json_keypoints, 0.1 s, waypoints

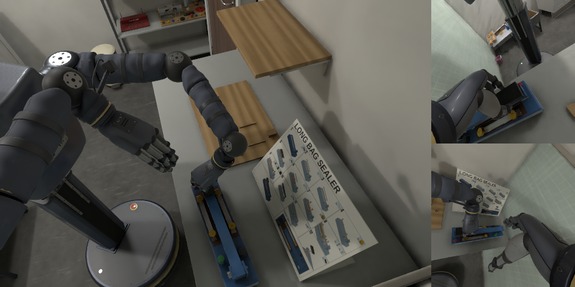R 440 29 439, 0 0 -100, 100 0 0, 96, tips 15 -12 123, 21 106 124, 4 106 125, -13 107 122, -28 104 102. L 509 126 137, 0 1 -100, 80 61 0, 22, tips 15 -21 124, 15 -71 125, 7 -45 63, -10 -43 56, -22 -41 51. Camera 728 -245 931, -24 55 -80, 95 30 -8
{"right": {"points": [440.2, 28.9, 558.5, 382.1, 29.0, 438.6, 498.1, 29.0, 438.5], "thumb": [14.9, -12.0, 123.1], "index": [21.1, 105.6, 124.2], "middle": [3.9, 106.3, 125.3], "ring": [-12.5, 106.7, 121.6], "little": [-28.1, 104.4, 102.2]}, "left": {"points": [509.4, 125.6, 257.0, 525.4, 139.0, 137.0, 492.2, 113.8, 137.0], "thumb": [15.2, -21.2, 124.1], "index": [15.3, -71.1, 124.9], "middle": [6.7, -44.8, 63.0], "ring": [-9.9, -42.7, 56.0], "little": [-21.7, -41.3, 50.9]}}

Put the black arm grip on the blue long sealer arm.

{"right": {"points": [440.1, 28.7, 558.6, 382.1, 28.6, 438.6, 498.1, 28.9, 438.6]}, "left": {"points": [508.9, 125.8, 258.6, 520.1, 134.6, 138.6, 498.4, 117.7, 138.5], "thumb": [16.2, -21.2, 124.1], "index": [15.3, -70.1, 124.9], "middle": [6.6, -43.7, 64.3], "ring": [-10.0, -43.0, 55.9], "little": [-21.3, -41.3, 50.8]}}
